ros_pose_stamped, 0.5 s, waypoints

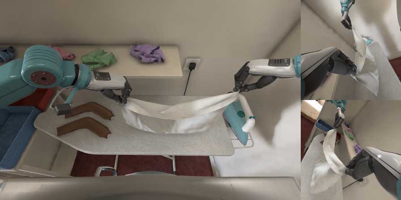R 378 -289 1253, 12 18 -98, 52 83 21, 0, tips 15 38 123, 21 49 125, 6 40 121. L 351 92 1224, 7 -16 -99, -38 91 -17, 0, tips 14 -41 126, 22 -49 125, 5 -52 125. Base. Head 0 54. Camera 90 0 1587, 58 0 -81, 0 -100 0
right_pose: {position: {x: 0.3784, y: -0.2888, z: 1.2525}, orientation: {x: 0.277, y: 0.955, z: 0.103, w: 0.031}}
right_gripper: {position: 0.0000}
right_thumb: {thumb_x: 0.0152, thumb_y: 0.0383, thumb_z: 0.1234}
right_index: {index_x: 0.0213, index_y: 0.0486, index_z: 0.1251}
right_middle: {middle_x: 0.0056, middle_y: 0.0402, middle_z: 0.1208}
left_pose: {position: {x: 0.3505, y: 0.0917, z: 1.2238}, orientation: {x: -0.198, y: 0.976, z: -0.084, w: 0.020}}
left_gripper: {position: 0.0000}
left_thumb: {thumb_x: 0.0136, thumb_y: -0.0414, thumb_z: 0.1255}
left_index: {index_x: 0.0221, index_y: -0.0492, index_z: 0.1254}
left_middle: {middle_x: 0.0047, middle_y: -0.0523, middle_z: 0.1253}
base: {forward: 0.0000, left: 0.0000, turn_left: 0.000}
head: {pan: -0.001, tilt: 0.950}

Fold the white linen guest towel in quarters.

right_pose: {position: {x: 0.3452, y: -0.2878, z: 1.2614}, orientation: {x: 0.261, y: 0.960, z: 0.098, w: 0.025}}
right_thumb: {thumb_x: 0.0190, thumb_y: 0.0654, thumb_z: 0.1098}
right_index: {index_x: 0.0184, index_y: 0.0268, index_z: 0.1135}
right_middle: {middle_x: 0.0047, middle_y: 0.0382, middle_z: 0.1191}
left_pose: {position: {x: 0.3545, y: 0.1496, z: 1.2584}, orientation: {x: -0.222, y: 0.970, z: -0.095, w: 0.024}}
left_thumb: {thumb_x: 0.0187, thumb_y: -0.0772, thumb_z: 0.1082}
left_index: {index_x: 0.0178, index_y: -0.0264, index_z: 0.1132}
left_middle: {middle_x: 0.0044, middle_y: -0.0425, middle_z: 0.1203}
base: {forward: -0.0001, left: -0.0002, turn_left: 0.000}
head: {pan: 0.008, tilt: 0.945}
